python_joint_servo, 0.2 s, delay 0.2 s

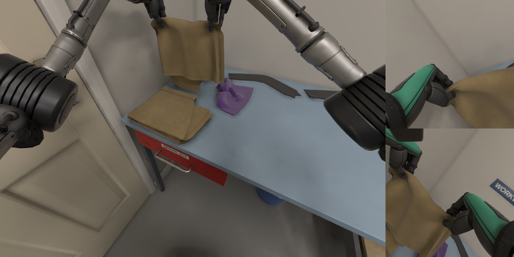R joints 101 7 -57 65 24 -73 46, 752 -3 1115, 48 0 -88, 88 1 48, 3, tips 17 31 124, 21 50 126, 4 48 126, -12 47 122, -28 87 110. L joints 100 15 -38 42 42 -53 7, 833 177 1111, 46 -12 -88, -87 12 -48, 3, tips 15 -31 124, 21 -50 125, 3 -48 126, -12 -45 120, -27 -56 108. Torso joints 173. Base. Head 5 33. Camera 183 8 1217, 70 7 -71, 8 -100 -2
right.servo_j([1.755, 0.129, -0.998, 1.132, 0.416, -1.268, 0.808])
right.gripper.move(0.003)
right.move_thumb(0.017, 0.031, 0.124)
right.move_index(0.021, 0.050, 0.126)
right.move_middle(0.004, 0.048, 0.126)
right.move_ring(-0.012, 0.047, 0.122)
right.move_little(-0.028, 0.087, 0.110)
left.servo_j([1.739, 0.260, -0.671, 0.733, 0.740, -0.932, 0.115])
left.gripper.move(0.003)
left.move_thumb(0.015, -0.031, 0.124)
left.move_index(0.021, -0.050, 0.125)
left.move_middle(0.003, -0.048, 0.126)
left.move_ring(-0.012, -0.045, 0.120)
left.move_little(-0.027, -0.056, 0.108)
torso.move(0.173)
base.move(0.000, 0.000, 0.000)
head.move(0.087, 0.576)

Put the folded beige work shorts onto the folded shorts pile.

right.servo_j([1.702, 0.145, -1.009, 1.127, 0.383, -1.204, 0.816])
right.gripper.move(0.000)
right.move_thumb(0.021, 0.073, 0.102)
right.move_index(0.018, 0.024, 0.111)
right.move_middle(0.005, 0.035, 0.118)
right.move_little(-0.027, 0.088, 0.109)
left.servo_j([1.713, 0.224, -0.680, 0.668, 0.708, -0.849, 0.124])
left.gripper.move(0.000)
left.move_thumb(0.021, -0.074, 0.101)
left.move_index(0.018, -0.024, 0.111)
left.move_middle(0.006, -0.036, 0.118)
left.move_ring(-0.012, -0.044, 0.119)
head.move(0.084, 0.577)
